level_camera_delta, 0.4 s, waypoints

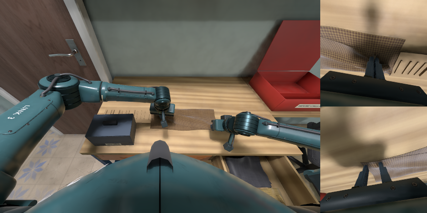R 285 499 301, 3 87 48, -100 0 7, 30. L 14 498 363, 4 97 25, -99 0 15, 2. Base. Head 0 49. Camera 1297, 0 75 66, 100 0 0

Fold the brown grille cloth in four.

R500502500499500500501 L499503500500500500515
